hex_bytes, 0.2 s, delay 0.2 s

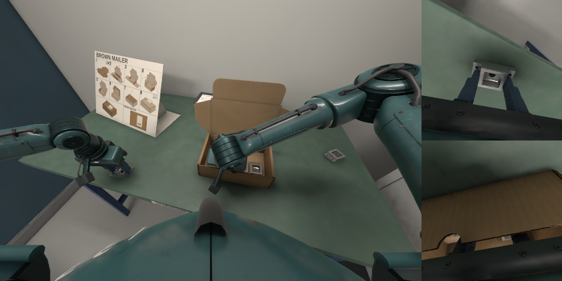R 56 423 294, 9 88 46, -98 -1 21, 47. L -318 422 272, 0 98 18, -100 0 2, 41. Base. Head 0 46. Camera 446, 0 72 70, 100 0 0

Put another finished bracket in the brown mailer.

72E7F66858A081B941928800800800800800800B6F800800800800800
